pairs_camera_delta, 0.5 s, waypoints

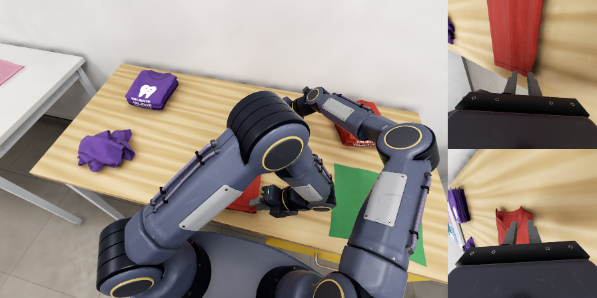R 200 -130 902, -52 14 84, 77 50 40, 22. L 105 180 699, -58 32 75, 78 50 38, 22. Base. Head 14 56. Camera 1551, 0 -56 -83

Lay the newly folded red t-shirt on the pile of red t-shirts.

R: position x=+28 y=+21 z=-88 rotation rx=+2.5 ry=+3.1 rz=-32.1 | L: position x=-39 y=-103 z=-8 rotation rx=-6.2 ry=+31.2 rz=+12.9 | base forward=+0 left=+0 turn_left=+0.0
